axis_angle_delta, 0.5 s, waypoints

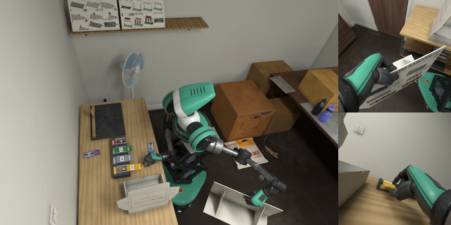R 419 57 60, 87 -1 -49, 47 -29 83, 7, tips 15 31 125, 15 62 126, 6 44 74, -10 41 66, -22 39 59. L -16 625 228, 4 -56 -83, -83 -47 28, 0, tips 15 -40 124, 20 -53 126, 4 -52 125, -13 -50 121, -27 -47 108. Base. Camera 771 893 1553, -37 -60 -71, -88 46 7

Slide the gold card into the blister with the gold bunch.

right position: 7.3 -1.9 0.8; gripper: 0.7; thumb: 0.0 0.0 0.0; index: 0.0 0.0 0.0; middle: 0.0 0.0 0.0; ring: 0.0 0.0 0.0; little: 0.1 0.0 0.0
left position: 0.0 0.0 0.1; rotation: -0.20 0.89 -0.40 0.1; thumb: 0.3 -2.7 -1.2; index: 0.0 2.1 -1.0; middle: 0.1 0.2 -0.1; ring: 0.1 0.1 0.0; little: 0.1 0.1 0.0
base: 0.0 0.0 0.0
